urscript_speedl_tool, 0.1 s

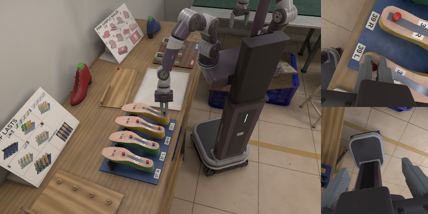R 493 836 1472, 0 100 0, 97 0 25, 94. L -22 963 814, -1 93 -37, -100 -1 2, 13. Base. Camera 1946, -3 75 66, 100 4 0

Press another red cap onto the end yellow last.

speedl(in_tool([0.000, 0.000, 0.000, 0.00, 0.00, 0.00]), a=5) # right
rq_move(0) # right
speedl(in_tool([-0.017, 0.006, 0.023, 0.00, 0.00, 0.00]), a=5) # left
rq_move(255) # left
set_base([0.000, 0.000, 0.00])
